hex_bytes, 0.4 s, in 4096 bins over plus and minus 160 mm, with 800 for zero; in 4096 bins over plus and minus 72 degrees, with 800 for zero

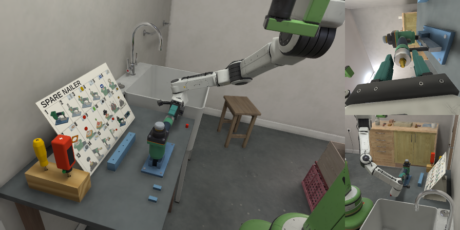R 50 535 840, -24 1 -97, -11 99 3, 47. Base. Camera 657, 6 52 85, 99 -11 0

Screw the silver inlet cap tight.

8008008008007FF2E67EF800800800
